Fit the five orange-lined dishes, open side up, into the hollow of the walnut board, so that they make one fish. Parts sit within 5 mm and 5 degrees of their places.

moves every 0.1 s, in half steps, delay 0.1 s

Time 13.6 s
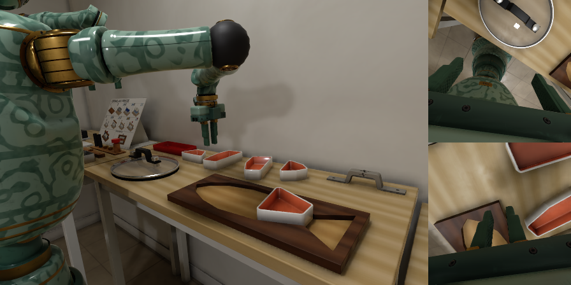C513 R493546460500600501581499558022e507478392 L407495471500600500592500461110e337437492

R483502600500544500500
R483504600500544500500
R484508597502544499500
R484514597503544500500
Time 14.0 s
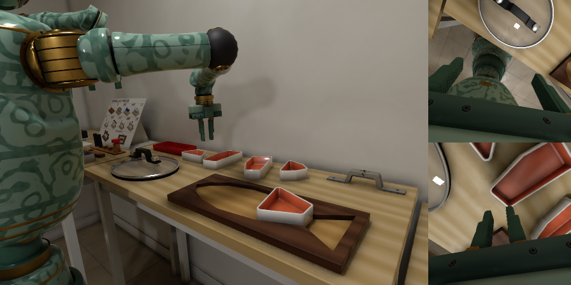C513 R490547479500600500595500532022e503478409 L407495471500600500592500461110e337437492

R484524594503544500500
R486532587502542499500
R490542567502538499500
R494544542502530499500
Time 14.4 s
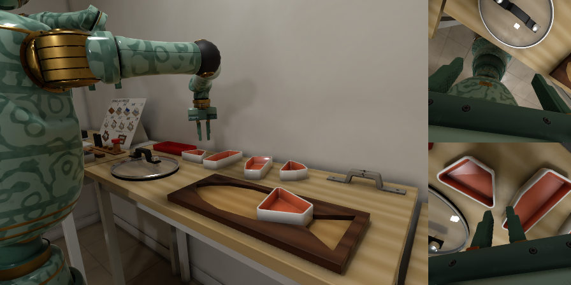C513 R486553501500600500600500496022e490482432 L407495471500600500592500461110e337437492

R499536520502520499500
R502526506503512500500
R501512502
R502502499502502499500
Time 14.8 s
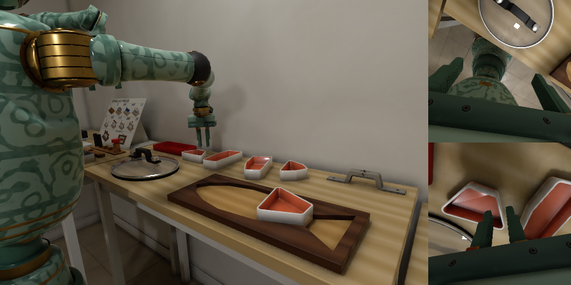C513 R485560505500600500599500483022e487486435 L407495471500600500592500461110e337437492

hold
hold
R500504500
R498512501
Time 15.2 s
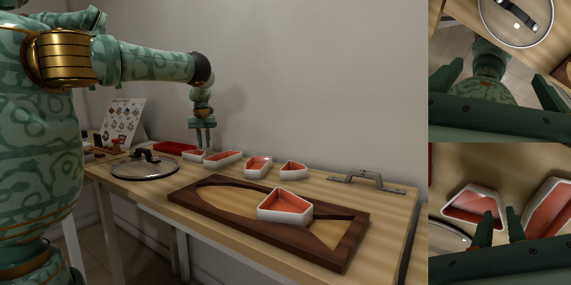C513 R485560505500600501598500482022e487486435 L407495471500600500592499461110e337437492

R497520500
R498526501
R500528500
R499524498
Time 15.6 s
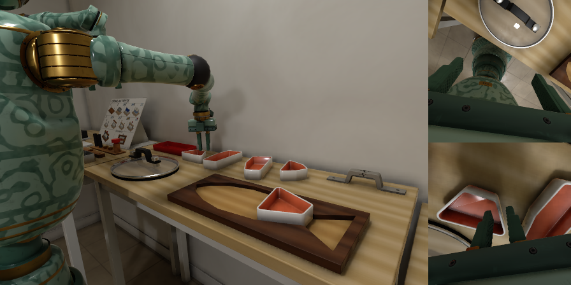C513 R485565505500600501598500482022e486489436 L407495471500600500592500461110e337437492

R499518498
R499516498
R500510500
R500504500
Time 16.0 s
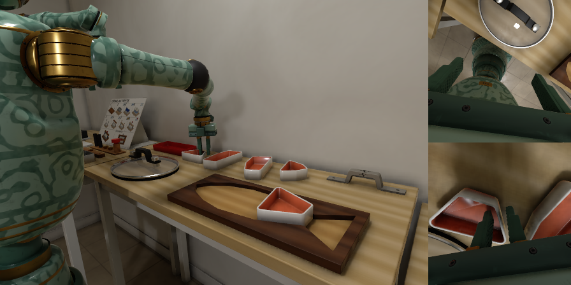C513 R485569505500600501598500483022e485492436 L407495471500600500592500461110e337437492

hold
R499500498500500500478
hold
hold
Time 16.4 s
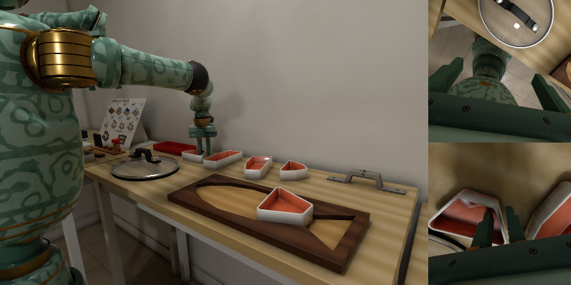C513 R485570505500600501598500483003e485492436 L407495471500600500592500461110e337437492

hold
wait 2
R500486500e501486502
R500470500
R500442500500496500500
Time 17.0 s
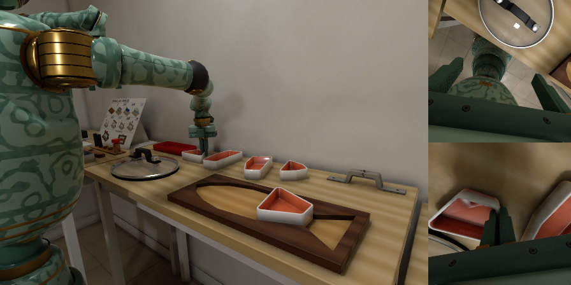C513 R485568506501600501598499483004e485489436 L407495471500600500592500461110e337437492

R500420494500492500500
R511408477500484500500
R521412455498476501500
R536432431498472501500
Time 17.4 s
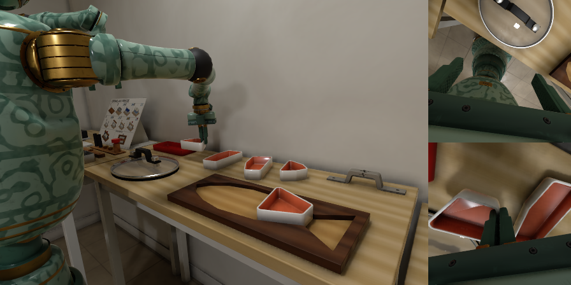C513 R487552502501600501600499492004e492480429 L407495471500600500592499461110e336437492

R544452416498470501500
R547472408498470501500e549482407
R550484403500470500500
R549492401498470501500
